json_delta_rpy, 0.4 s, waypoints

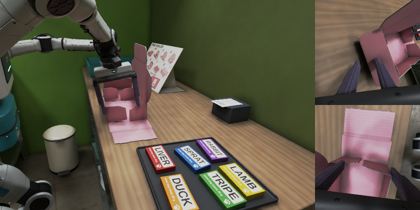R 482 -134 68, 19 -1 -98, -95 24 -18, 123. L 582 180 70, 8 -68 -73, -37 -70 61, 40. Base. Camera 224 -789 358, 51 78 -37, 85 -53 5

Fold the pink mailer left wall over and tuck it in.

{"right": {"position": {"x": -2.8, "y": -1.2, "z": -14.8}, "rotation": {"roll": 0.6, "pitch": 3.4, "yaw": 0.1}}, "left": {"position": {"x": -8.5, "y": -43.8, "z": 10.1}, "rotation": {"roll": -6.8, "pitch": 1.4, "yaw": -2.5}}, "base": {"forward": -0.1, "left": 0.0, "turn_left": 0.0}}
